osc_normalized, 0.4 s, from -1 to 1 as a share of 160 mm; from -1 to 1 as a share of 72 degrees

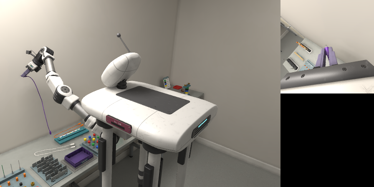R 932 143 564, 51 52 -69, 70 -71 -2, 11. Base. Camera -480 703 966, 56 -75 -35, -78 -62 6

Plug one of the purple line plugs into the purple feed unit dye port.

[0.002, -0.025, 0.683, 0.065, -0.106, -0.262, 1.00, 0.000, 0.000, 0.000]
